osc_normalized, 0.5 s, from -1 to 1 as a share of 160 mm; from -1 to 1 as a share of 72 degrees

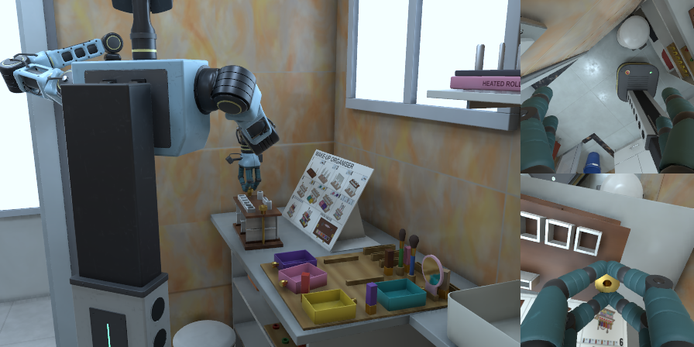R 576 -64 152, 0 0 -100, 66 75 0, 0, tips 19 -6 130, 19 5 130, -19 5 129, -19 -2 128. L 354 336 450, 0 0 -100, 0 -100 0, 112, tips 19 66 131, 19 -66 131, -19 -66 131, -19 66 131. Base. Camera -952 -696 568, 91 35 -21, 36 -93 -1

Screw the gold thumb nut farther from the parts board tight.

[0.005, -0.002, 0.000, 0.000, -0.001, 0.196, 1.00, 0.002, -0.115, 0.047, 0.000, 0.151, 0.067, 0.000, 0.151, 0.073, 0.000, -0.151, 0.073, 0.000, 0.000, 0.000, 0.000, 0.000, 0.000, -1.00, 0.000, 0.000, 0.000, 0.000, 0.000, 0.000, 0.000, 0.000, 0.000, 0.000, 0.000, 0.000, 0.000, 0.000, 0.000]
